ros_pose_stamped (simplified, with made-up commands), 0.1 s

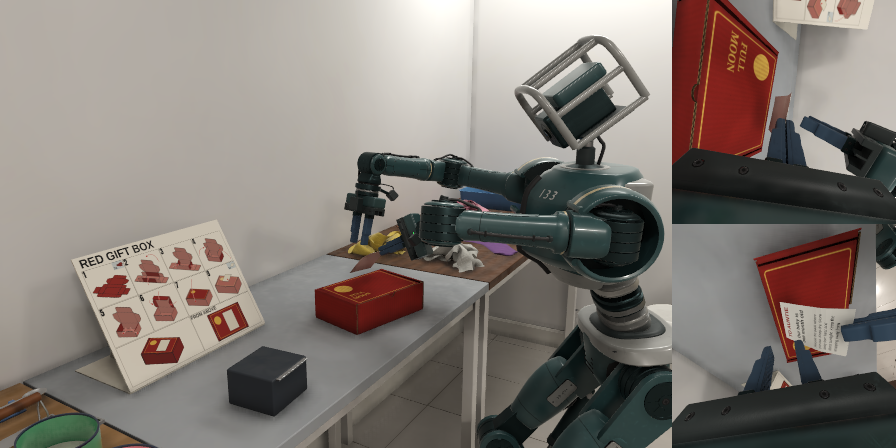R 526 -257 971, 17 17 -97, -70 72 0, 30. L 459 -195 959, 80 -38 -47, 32 -39 86, 0. Base. Camera 496 1315 1390, 6 -97 -23, -100 -5 -2
right_pose: {position: {x: 0.5262, y: -0.2570, z: 0.9714}, orientation: {x: -0.373, y: 0.920, z: 0.046, w: 0.113}}
right_gripper: {position: 0.0300}
left_pose: {position: {x: 0.4594, y: -0.1951, z: 0.9586}, orientation: {x: 0.770, y: 0.378, z: 0.318, w: 0.404}}
left_gripper: {position: 0.0003}
base: {forward: 0.0000, left: 0.0000, turn_left: 0.000}

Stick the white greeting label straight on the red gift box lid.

right_pose: {position: {x: 0.5260, y: -0.2560, z: 0.9694}, orientation: {x: -0.373, y: 0.920, z: 0.046, w: 0.112}}
left_pose: {position: {x: 0.4584, y: -0.1954, z: 0.9546}, orientation: {x: 0.768, y: 0.381, z: 0.320, w: 0.403}}
